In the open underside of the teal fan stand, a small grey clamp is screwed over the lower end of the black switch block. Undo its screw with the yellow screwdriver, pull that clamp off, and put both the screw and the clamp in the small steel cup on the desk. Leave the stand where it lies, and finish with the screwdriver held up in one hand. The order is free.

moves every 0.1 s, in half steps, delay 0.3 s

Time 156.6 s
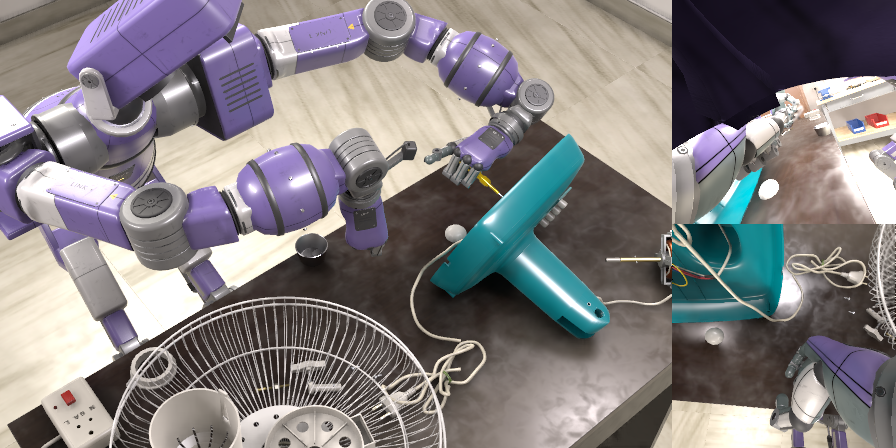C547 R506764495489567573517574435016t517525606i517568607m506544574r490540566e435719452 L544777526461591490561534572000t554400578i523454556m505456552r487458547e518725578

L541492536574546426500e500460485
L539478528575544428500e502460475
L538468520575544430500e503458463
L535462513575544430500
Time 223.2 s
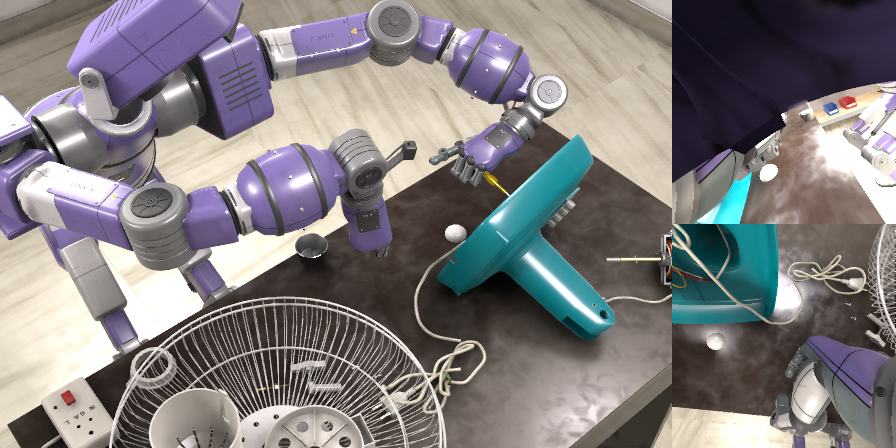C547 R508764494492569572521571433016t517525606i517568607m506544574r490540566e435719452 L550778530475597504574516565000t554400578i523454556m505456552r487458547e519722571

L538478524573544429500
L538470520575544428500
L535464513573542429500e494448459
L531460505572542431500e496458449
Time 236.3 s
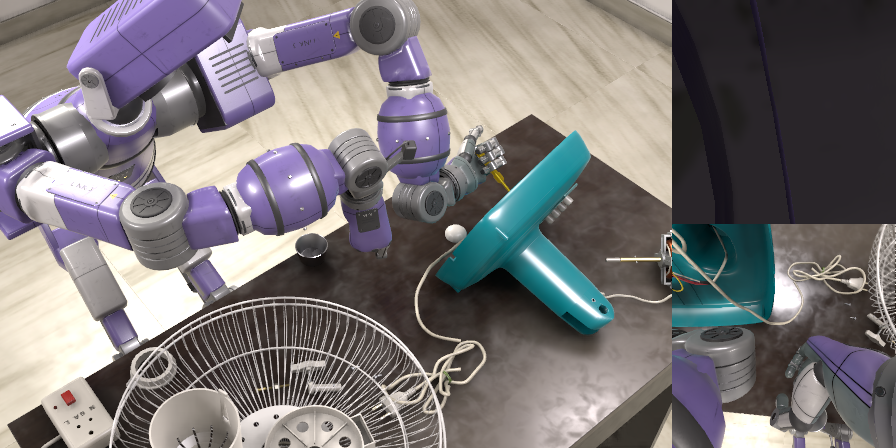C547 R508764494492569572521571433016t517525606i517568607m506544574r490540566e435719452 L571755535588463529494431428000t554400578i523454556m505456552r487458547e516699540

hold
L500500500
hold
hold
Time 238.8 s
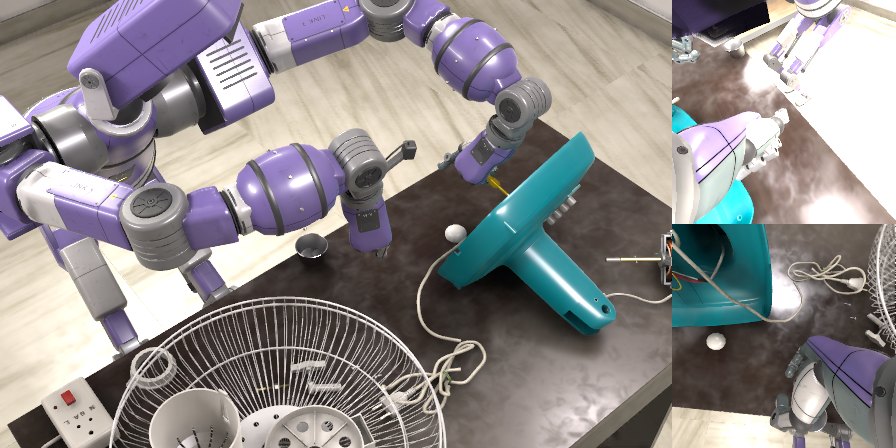C547 R508764494492569572521571433016t517525606i517568607m506544574r490540566e435719452 L559779537519590538582464544000t554400578i523454556m505456552r488458547e518713571

L479500479460476538500
L481494478461476540500
L484492479461476540500
L485488478464476537500
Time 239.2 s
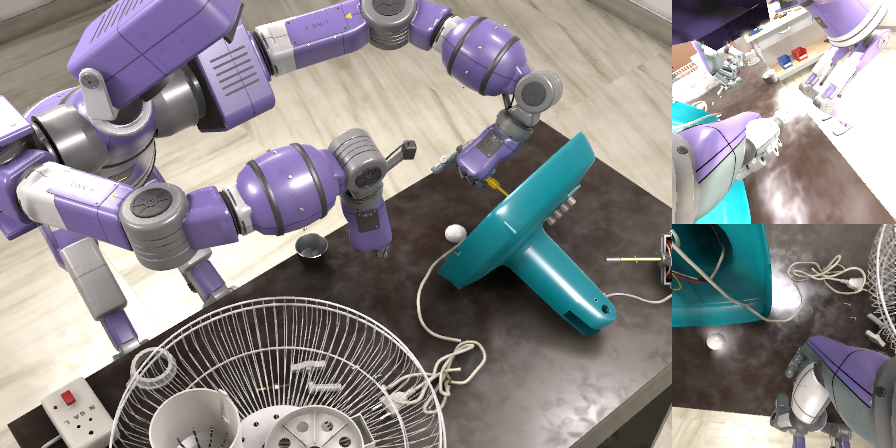C547 R508764494492569572521571433016t517525606i517568607m506544574r490540566e435719452 L553780531486599509576505564000t554400578i523454556m505456552r488458548e519719573

L485486478462474537500
L485482478463474539500
L490480478463474539500
L493478479463474539500
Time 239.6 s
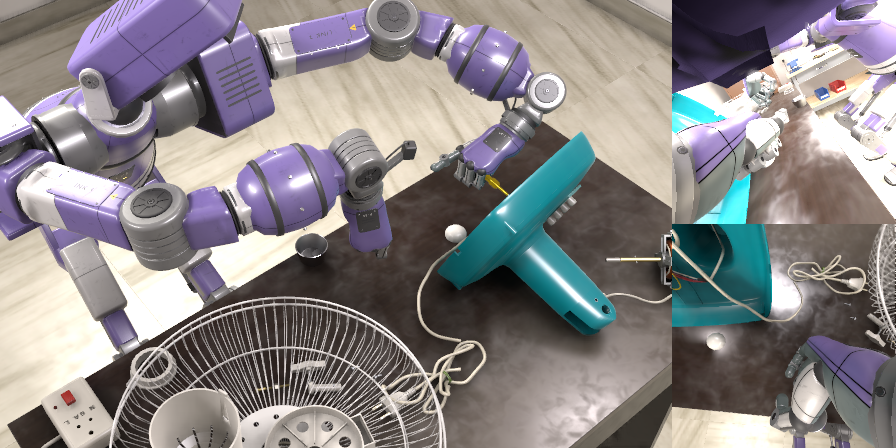C547 R508764494492569571521571433016t517525606i517568607m506544574r490540566e435719452 L548778525460589478557543570000t554400578i523454556m505456552r488458548e519725572

L494476478465472538500
L497474479465470538500
L500472480467470537500
L501474484473476532500
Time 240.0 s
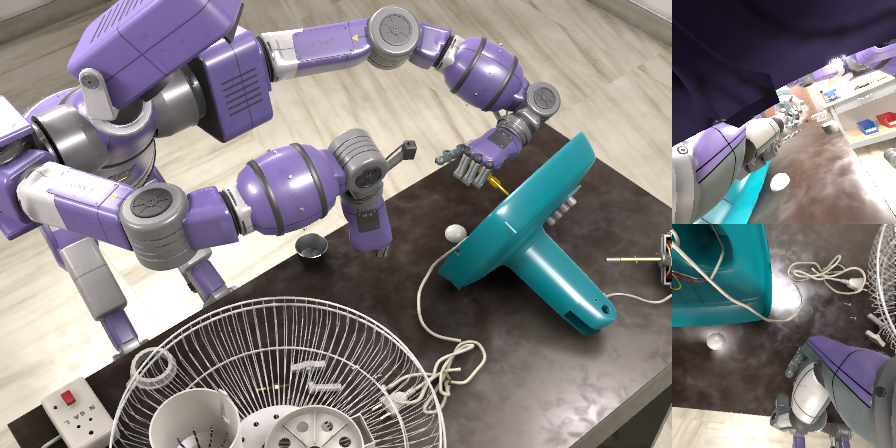C547 R508764494492569571521571433016t517525606i517568607m506544574r490540566e435719452 L546772519444565449527573563000t554400578i523454556m505456552r488458548e519731575

L502480490482482524500
L502490495491490513500
L502496499
L503498501499498498500
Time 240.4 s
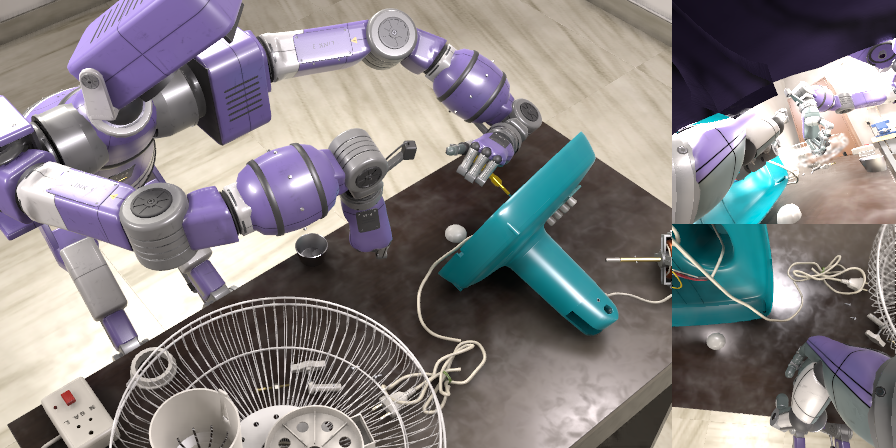C547 R508764494492569572521571433016t517525606i517568607m506544574r490540566e435719452 L545767515441541430500586551000t554400578i523454556m505456552r488458548e517733579

hold
hold
L500500500
hold
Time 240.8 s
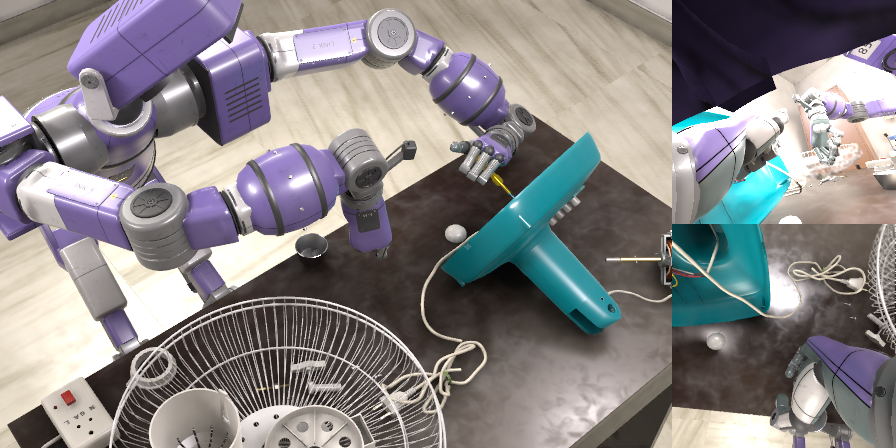C547 R508764494492569572521571433016t517525606i517568607m506544574r490540566e435719452 L546766515442537428495587549000t554400578i523454556m505456552r488458548e517734579

L499502503506504495500
L498504505515510489500
L497504508519514484500
L497504508519516484500
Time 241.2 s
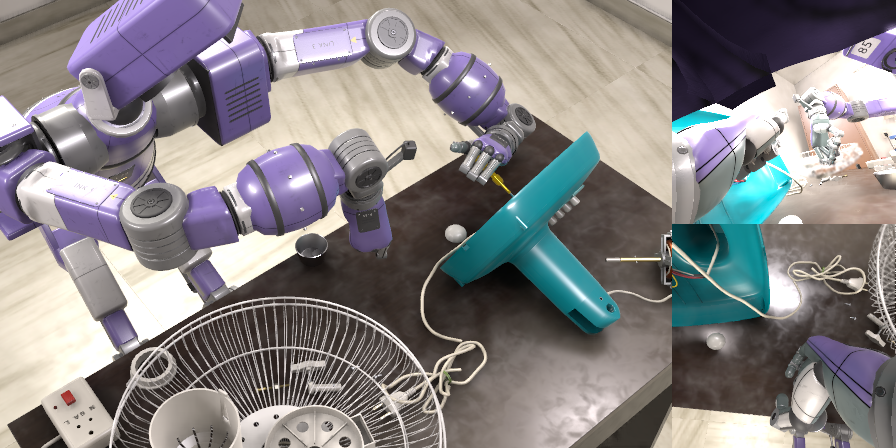C547 R508764494492569572521571433016t517525606i517568607m506544574r490540566e435719452 L546766515441541430498586552000t554400578i523454556m505456552r488458547e517733579

L500504509519516484500
L501504506517514485500
L500500504513510490500
hold
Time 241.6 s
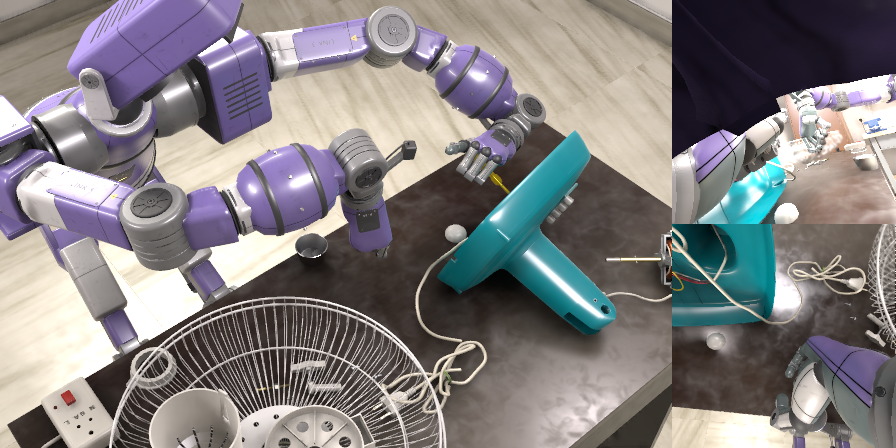C547 R508764494492569572521571433016t517525606i517568607m506544574r490540566e435719452 L545768517439556444514577563000t554400578i523454556m505456552r488458547e518731577

hold
hold
L501498497491492504500
L500498496485488509500
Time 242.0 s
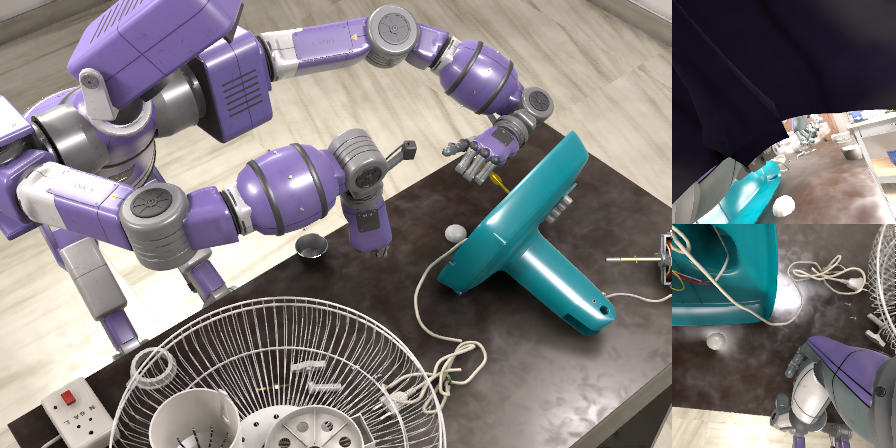C547 R508764494492569572521571433016t517525606i517568607m506544574r490540566e435719452 L545768518439560449518574565000t554400578i523454556m505456552r488458547e518730576

L497496499488490508500
L493494503
L491494509501500497500
L491498513505506491500
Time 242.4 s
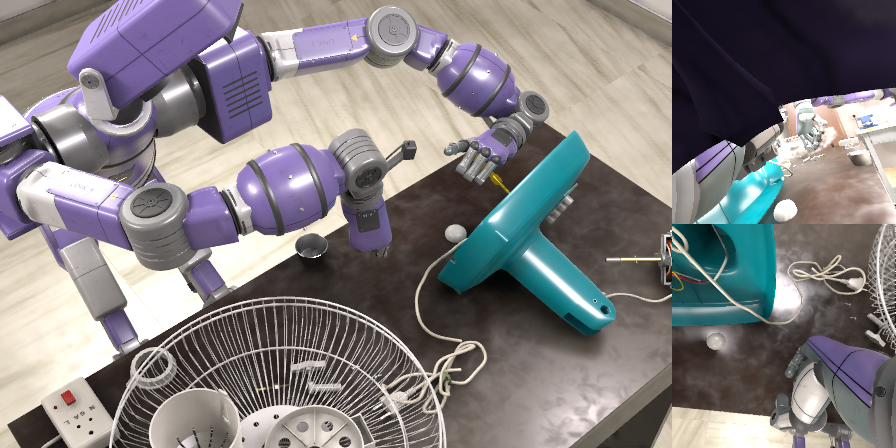C547 R508765494492569572520571433016t517525606i517568607m506544574r490540566e435719452 L545768517439553441510579561000t554400578i523454556m505456552r488458547e518731577

L497510517517516475500e499496503
L501524522529528458500
L509534529546540441500
L517538536559548427500
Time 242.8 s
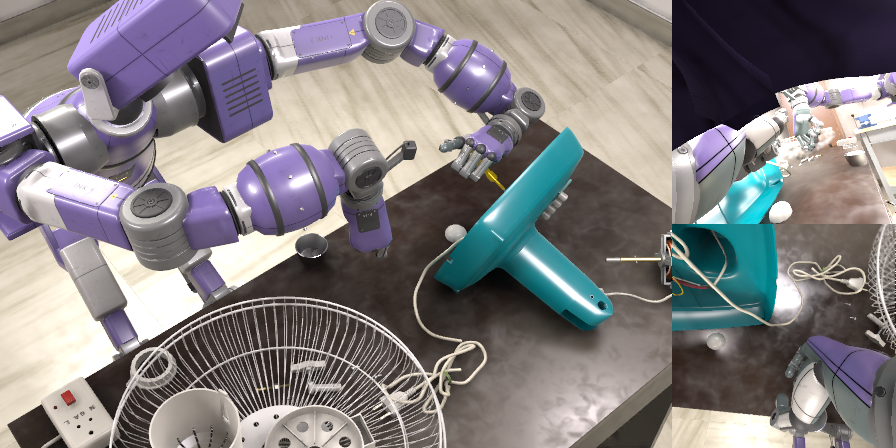C547 R508764494492569572521571433016t517525606i517568607m506544574r490540566e435719452 L543769520441564451524572566000t554400578i523454556m505456552r488458547e517730580

L526532541565548421500
L531524543569546420500
L536508539570544423500
L540492534576546427500e500460485
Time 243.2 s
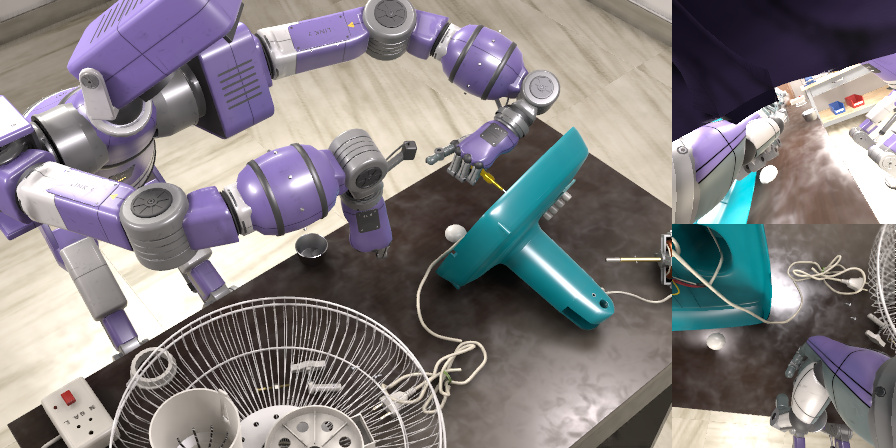C547 R508765494492569572521571433016t517525606i517568607m506544574r490540566e435719452 L547777529470595494567525570000t554400578i523454556m505456552r488458547e518723577

L541476527580544430500e503462472
L539470522579544433500e503458463
L533462514577544433500e503454454
L529460506576544432500e502458448
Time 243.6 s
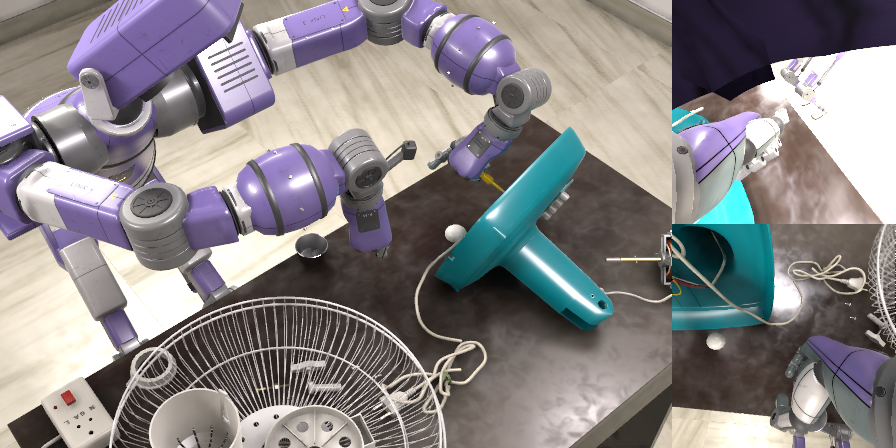C547 R508764494492569572521571433016t517525606i517568607m506544574r490540566e435719452 L559775539535579551578445531000t554400578i523454556m505456552r488458547e517715575

L527458496576544432500e504464437
L524458489574544435500e500458419
L518462483567542440500e496460411
L511468482556536450500e497480422
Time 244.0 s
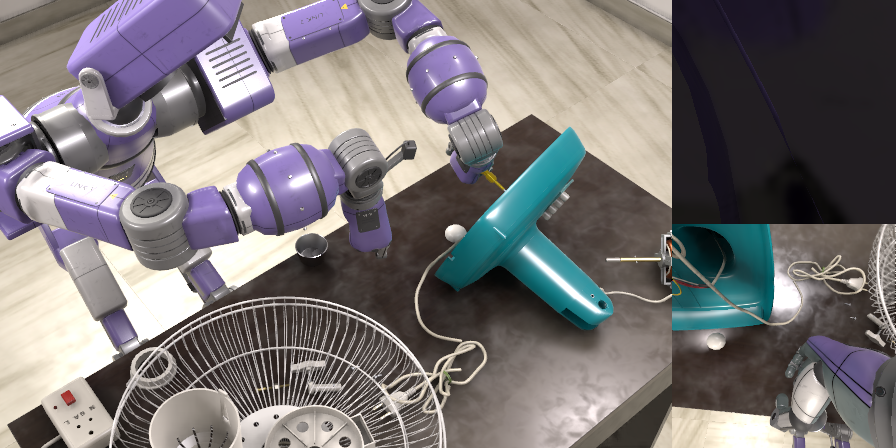C547 R508764494492569571520571433016t517525606i517568607m506544574r490540566e435719452 L567764540579516559541414469000t554400578i523454556m505456552r488458547e518706564

L505478487541526465500
L502486490528518476500
L499494494514508487500
hold
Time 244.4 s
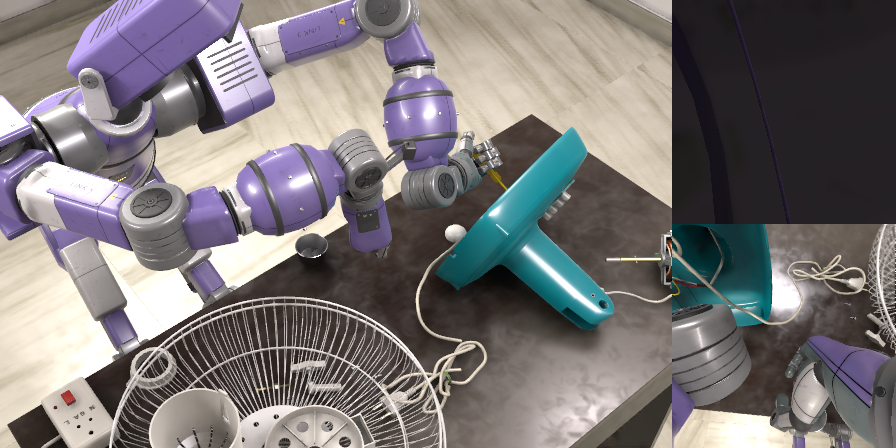C547 R508765494492569571520571433016t517525606i517568607m506544574r490540566e435719452 L570756536588470536502425433000t554400578i523454556m505456552r488458547e517701549

L500500500
hold
hold
L499498503
L495496504
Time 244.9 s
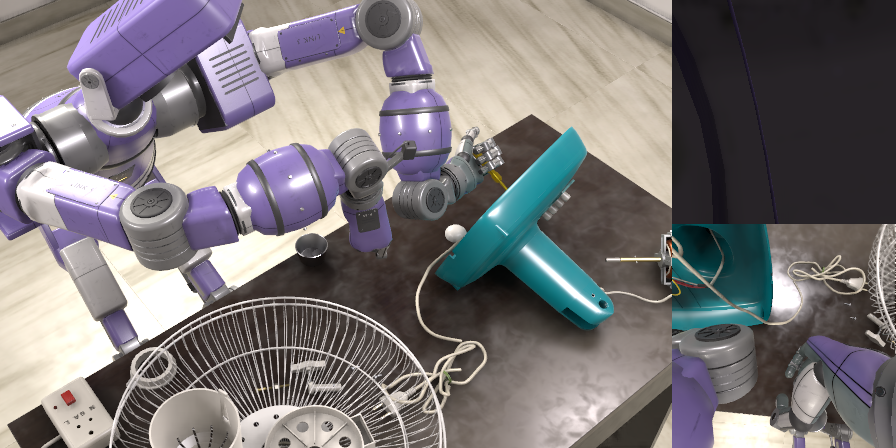C547 R508764494492569571521571433016t517525606i517568607m506544574r490540566e435719452 L570755535588465533497428431000t554400578i523454556m505456552r488458547e517702546

L493496508502502499500
L493496508504502498500
L498498505505502497500
L501500502506502495500
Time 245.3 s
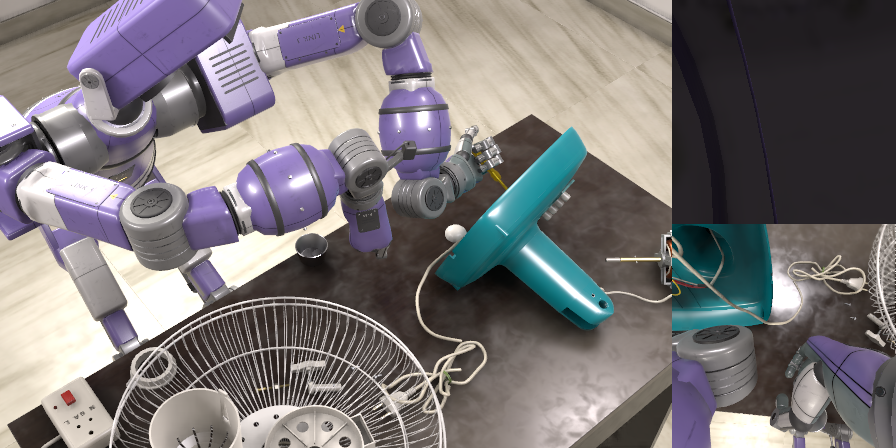C547 R508764494492569572521571433016t517525606i517568607m506544574r490540566e435719452 L569754536588465532497428430000t554400578i523454556m505456552r488458547e517701547

L503500501506502495500
L503500501504502498500
hold
hold
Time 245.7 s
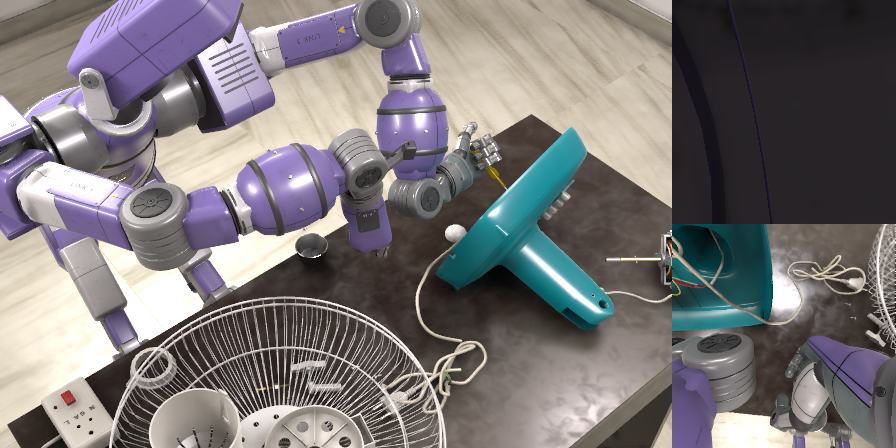C547 R508764494492569572521571433016t517525606i517568607m506544574r490540566e435719452 L569754537587461529494432427000t554400578i523454556m505456552r488458547e517701546

L499502498
L499504498498498501500
L502504499497498503500
L503504501495498504500
L503502501495498504500
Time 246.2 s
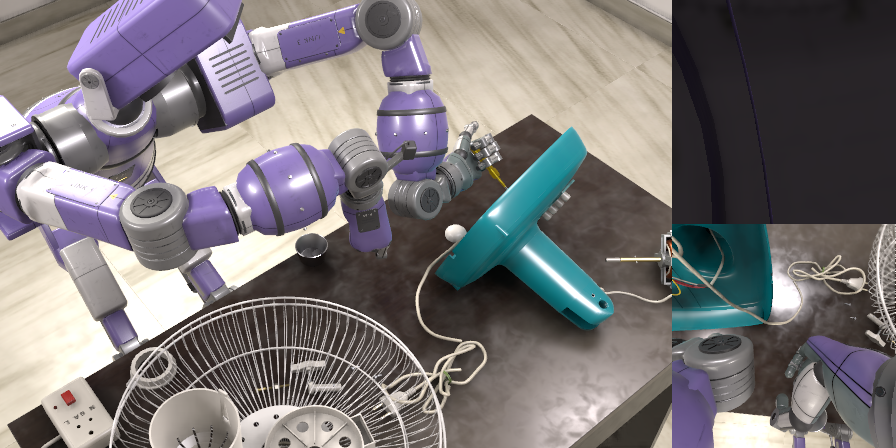C547 R508764494492569572521571433016t517525606i517568607m506544574r490540566e435719452 L569754537587461529494432427000t554400578i523454556m505456552r488458547e517702546

L503502501495498504500
L501502502495498503500
L500502500495498503500
L501500497500500500500
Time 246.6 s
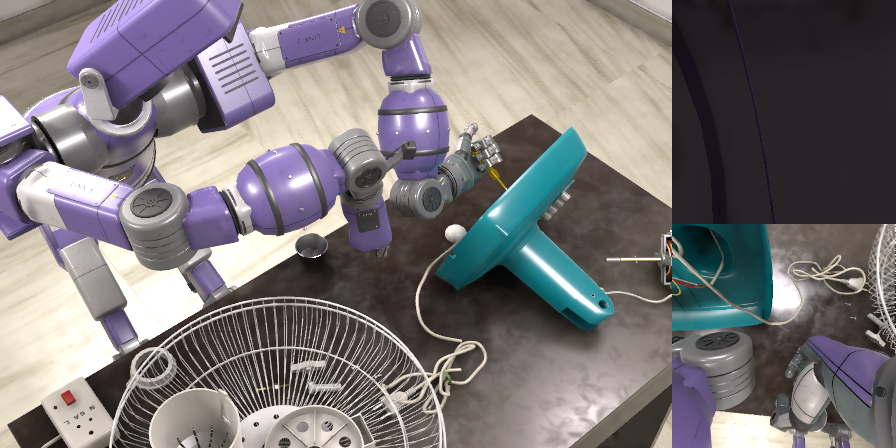C547 R508764494492569572521571433016t517525606i517568607m506544574r490540566e435719452 L570755537588465532497429429000t554400578i523454556m505456552r488458547e517701547

L501498497503502497500
hold
L502500499502500499500
hold
